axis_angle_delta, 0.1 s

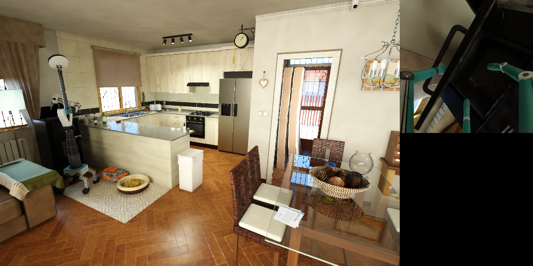R 632 -639 1297, 53 -31 -79, -68 39 -62, 102, tips 0 -53 200, 51 30 199, -51 30 199. Base. Camera -1943 3126 1762, -4 -97 -25, -100 4 0

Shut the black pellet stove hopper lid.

position: -4.9 2.8 -3.5; rotation: 0.52 0.85 0.00 8.1; gripper: 9.9; thumb: 0.0 0.2 0.0; index: 0.0 0.0 0.0; middle: 0.0 0.0 0.0
base: 0.0 0.0 0.0
